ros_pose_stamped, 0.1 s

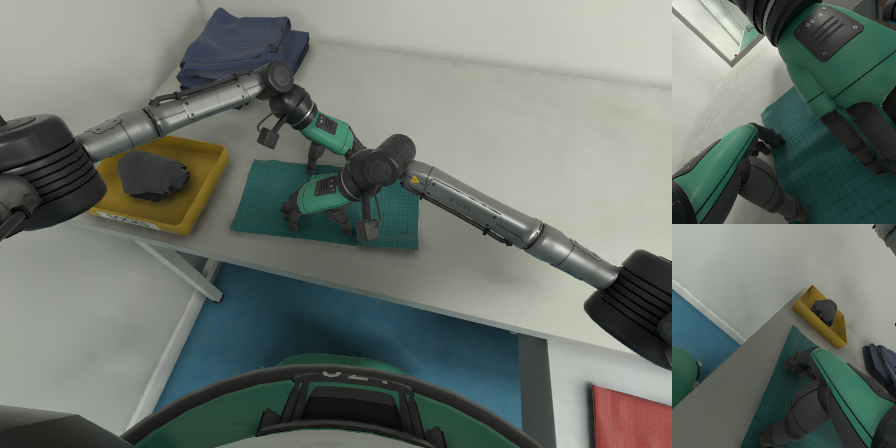R 392 72 794, 0 2 -100, 6 100 2, 91, tips 15 -7 124, 21 96 125, 4 102 125, -12 96 121, -27 95 107. L 529 56 795, 0 -1 -100, 7 100 -1, 91, tips 15 7 124, 21 -97 126, 4 -101 125, -13 -95 121, -28 -96 106. Base. Head 6 54. Camera 113 7 1303, 49 6 -87, 10 -100 -1
right_pose: {position: {x: 0.3920, y: 0.0715, z: 0.7945}, orientation: {x: 0.028, y: 1.000, z: 0.008, w: 0.000}}
right_gripper: {position: 0.0914}
right_thumb: {thumb_x: 0.0148, thumb_y: -0.0072, thumb_z: 0.1240}
right_index: {index_x: 0.0208, index_y: 0.0965, index_z: 0.1254}
right_middle: {middle_x: 0.0041, middle_y: 0.1019, middle_z: 0.1247}
right_ring: {ring_x: -0.0125, ring_y: 0.0955, ring_z: 0.1213}
right_little: {little_x: -0.0272, little_y: 0.0953, little_z: 0.1069}
left_pose: {position: {x: 0.5293, y: 0.0556, z: 0.7955}, orientation: {x: 0.037, y: 0.999, z: -0.007, w: 0.003}}
left_gripper: {position: 0.0909}
left_thumb: {thumb_x: 0.0154, thumb_y: 0.0069, thumb_z: 0.1245}
left_index: {index_x: 0.0208, index_y: -0.0971, index_z: 0.1265}
left_middle: {middle_x: 0.0042, middle_y: -0.1010, middle_z: 0.1251}
left_ring: {ring_x: -0.0128, ring_y: -0.0954, ring_z: 0.1212}
left_little: {little_x: -0.0280, little_y: -0.0962, little_z: 0.1064}
base: {forward: 0.0000, left: 0.0000, turn_left: 0.000}
head: {pan: 0.099, tilt: 0.950}

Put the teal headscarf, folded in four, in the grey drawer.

right_pose: {position: {x: 0.3922, y: 0.0715, z: 0.7933}, orientation: {x: 0.028, y: 1.000, z: 0.008, w: 0.000}}
right_gripper: {position: 0.0701}
right_thumb: {thumb_x: 0.0148, thumb_y: 0.0077, thumb_z: 0.1260}
right_index: {index_x: 0.0208, index_y: 0.0900, index_z: 0.1262}
right_middle: {middle_x: 0.0041, middle_y: 0.0963, middle_z: 0.1255}
right_ring: {ring_x: -0.0125, ring_y: 0.0944, ring_z: 0.1214}
right_little: {little_x: -0.0273, little_y: 0.0949, little_z: 0.1071}
left_pose: {position: {x: 0.5291, y: 0.0562, z: 0.7933}, orientation: {x: 0.038, y: 0.999, z: -0.005, w: 0.001}}
left_gripper: {position: 0.0601}
left_thumb: {thumb_x: 0.0154, thumb_y: -0.0181, thumb_z: 0.1265}
left_index: {index_x: 0.0208, index_y: -0.0871, index_z: 0.1275}
left_middle: {middle_x: 0.0042, middle_y: -0.0930, middle_z: 0.1251}
left_ring: {ring_x: -0.0129, ring_y: -0.0943, ring_z: 0.1213}
left_little: {little_x: -0.0280, little_y: -0.0955, little_z: 0.1064}
base: {forward: 0.0000, left: -0.0001, turn_left: 0.000}
head: {pan: 0.097, tilt: 0.950}
